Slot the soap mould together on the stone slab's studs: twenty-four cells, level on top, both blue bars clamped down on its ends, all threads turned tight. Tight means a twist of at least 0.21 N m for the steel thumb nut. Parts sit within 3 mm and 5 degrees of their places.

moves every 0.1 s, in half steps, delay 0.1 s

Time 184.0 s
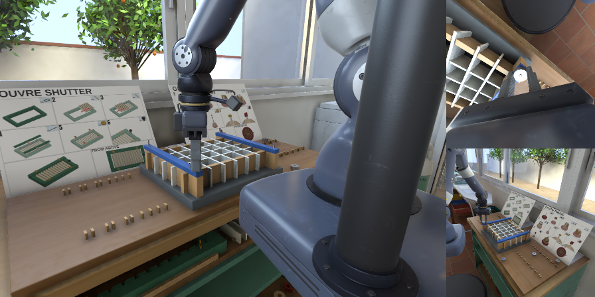C518 R485550381500600500489500401027e523418360

R500498500500524500510
R500498500500506500507
hold
hold
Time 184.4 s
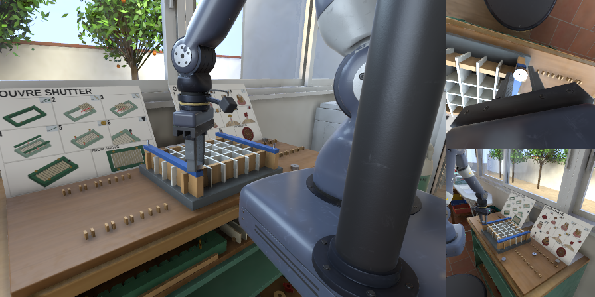C518 R485550381500600500470500405036e523418360

R503498499500492500500
R503498499500454500500
R502498501500416500500
R502500501500398500500
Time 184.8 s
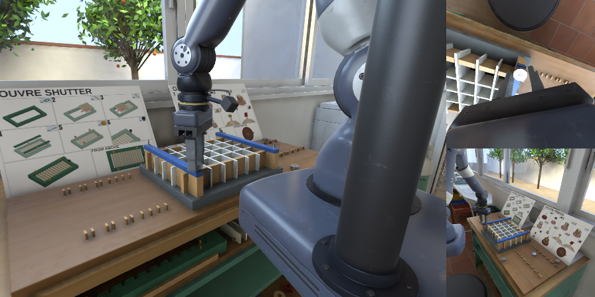C518 R485550381500600500493500400034e523418360

R502500501499394502500
R503500499499394502500
R503498499500394500500
R502498501500394500500
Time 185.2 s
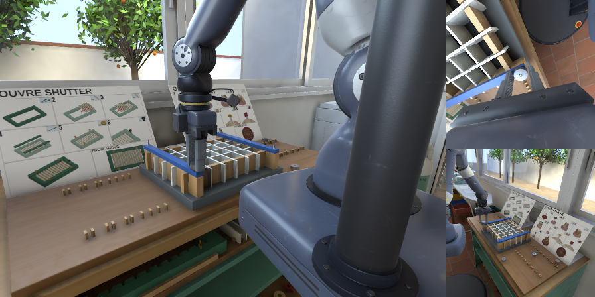C518 R485550381499600500559500419034e523418360

R500500500500394500500
R502500501500392500500
R502498501500394500500
R502498501500394500500
